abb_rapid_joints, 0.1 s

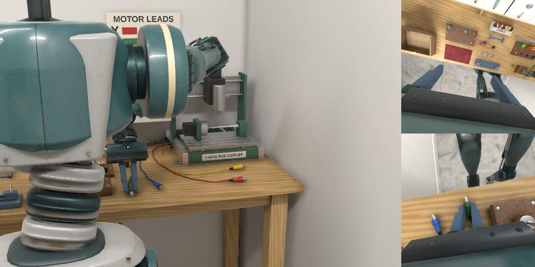R joints 92 33 -125 99 -66 72 51, 334 -172 19, -50 -1 -87, -3 100 0, 15. L joints -21 130 33 84 127 -98 16, 430 392 407, 0 0 -100, 0 -100 0, 110. Torso joints 457. Base. Camera -813 -57 499, 93 -25 -28, -26 -97 1
T_ROB_R: MoveAbsJ [91.9,33.5,-125.4,98.6,-66.0,72.0,51.3], vmax, fine, tool0;
T_ROB_R: g_MoveTo 14.6;
T_ROB_L: MoveAbsJ [-21.2,130.2,32.9,84.4,126.7,-98.1,16.1], vmax, fine, tool0;
T_ROB_L: g_MoveTo 110.0;
Set_torso [457.3];
Set_base [0.0,0.0,0.0];

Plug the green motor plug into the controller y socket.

T_ROB_R: MoveAbsJ [95.6,35.7,-124.4,101.6,-64.9,75.4,50.8], vmax, fine, tool0;
T_ROB_R: g_MoveTo 0.4;
Set_base [0.0,0.1,0.0];
